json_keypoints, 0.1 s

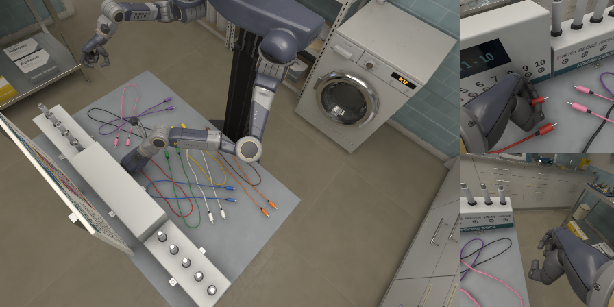R 439 -401 127, 24 34 -91, 82 -58 0, 14, tips 17 26 106, 18 67 107, 6 43 74, -10 40 66, -21 39 59. L 592 -17 17, -8 -42 -90, -100 1 9, 2, tips 18 -34 106, 19 -58 108, 6 -44 67, -9 -40 60, -21 -39 54. Base. Camera 732 521 982, -41 -26 -88, -67 73 10
{"right": {"points": [410.5, -441.9, 236.0, 425.6, -390.9, 127.1, 453.4, -410.6, 127.1], "thumb": [17.1, 26.3, 106.2], "index": [17.6, 67.2, 107.4], "middle": [6.0, 43.5, 74.0], "ring": [-10.0, 40.3, 65.7], "little": [-21.3, 38.8, 59.1]}, "left": {"points": [601.5, 33.4, 125.5, 580.9, -17.1, 18.0, 602.5, -17.2, 16.1], "thumb": [17.5, -34.0, 106.1], "index": [18.8, -57.7, 108.0], "middle": [6.3, -43.7, 66.9], "ring": [-9.4, -40.2, 59.8], "little": [-20.9, -39.4, 54.2]}, "base": [0.0, 0.0, 0.000]}

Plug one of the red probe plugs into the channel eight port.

{"right": {"points": [410.4, -441.9, 236.0, 425.5, -390.9, 127.1, 453.4, -410.6, 127.1], "thumb": [17.1, 26.2, 106.2], "index": [17.6, 67.3, 107.3], "middle": [5.9, 43.6, 74.0], "ring": [-10.2, 40.7, 66.3], "little": [-21.1, 38.7, 59.0]}, "left": {"points": [595.5, 37.1, 145.6, 581.5, -15.8, 38.4, 601.2, -13.3, 36.4], "thumb": [17.9, -38.1, 104.4], "index": [19.6, -52.6, 105.8], "middle": [6.3, -43.7, 63.9], "ring": [-9.4, -41.2, 56.8], "little": [-20.9, -40.4, 52.2]}, "base": [0.1, 0.0, 0.000]}
